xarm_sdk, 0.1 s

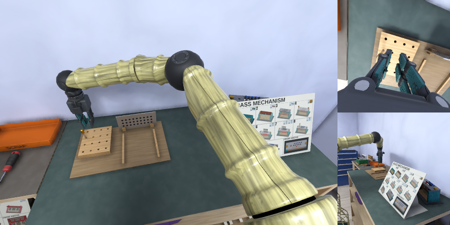R 742 340 135, 0 0 -100, 10 -100 0, 21. Base. Head -5 41. Camera 134 -7 693, 75 -7 -65, -9 -100 0
arm.set_servo_cartesian([742.0, 340.1, 134.7, 179.8, -0.1, 5.6])
arm.set_gripper_position(161)
base.move(0.0, 0.0, 0.0)
head.move(-5.2, 40.8)

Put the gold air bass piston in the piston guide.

arm.set_servo_cartesian([738.2, 372.7, 133.4, 180.1, -0.1, 6.2])
